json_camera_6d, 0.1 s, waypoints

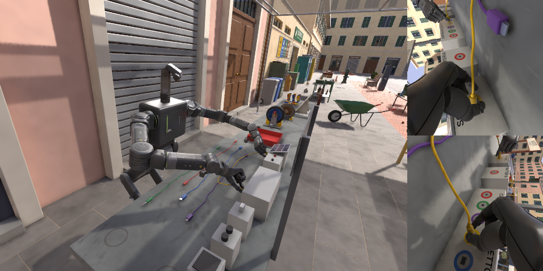R 186 261 960, 56 83 -5, 51 -30 81, 2, tips 17 35 125, 16 59 126, 7 45 63, -10 42 56, -22 42 51. L 434 134 1350, 67 72 -19, 54 -29 79, 13, tips 15 -27 124, 15 -68 126, 7 -43 74, -10 -40 66, -21 -39 59. Base. Camera 653, 5 -92 -38
{"right": {"position": [0.186, 0.261, 0.960], "rotation": [-0.656, 0.477, 0.585, 0.507, -0.296, 0.809], "gripper": 0.002, "thumb": [0.017, 0.035, 0.125], "index": [0.016, 0.059, 0.126], "middle": [0.007, 0.045, 0.063], "ring": [-0.010, 0.042, 0.056], "little": [-0.022, 0.042, 0.051]}, "left": {"position": [0.434, 0.134, 1.350], "rotation": [-0.510, 0.631, 0.585, 0.541, -0.293, 0.788], "gripper": 0.013, "thumb": [0.015, -0.027, 0.124], "index": [0.015, -0.068, 0.126], "middle": [0.007, -0.043, 0.074], "ring": [-0.010, -0.040, 0.066], "little": [-0.021, -0.039, 0.059]}, "base": [0.000, 0.000, 0.000]}

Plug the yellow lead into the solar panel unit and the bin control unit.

{"right": {"position": [0.187, 0.262, 0.959], "rotation": [-0.655, 0.469, 0.592, 0.514, -0.298, 0.804], "gripper": 0.000, "thumb": [0.016, 0.050, 0.119], "index": [0.018, 0.043, 0.121], "middle": [0.007, 0.044, 0.063], "ring": [-0.010, 0.042, 0.057], "little": [-0.021, 0.041, 0.052]}, "left": {"position": [0.435, 0.135, 1.350], "rotation": [-0.506, 0.636, 0.583, 0.541, -0.292, 0.789], "gripper": 0.014, "thumb": [0.016, -0.027, 0.124], "index": [0.015, -0.068, 0.126], "middle": [0.007, -0.043, 0.074], "ring": [-0.010, -0.041, 0.066], "little": [-0.021, -0.039, 0.060]}, "base": [0.000, 0.000, 0.001]}
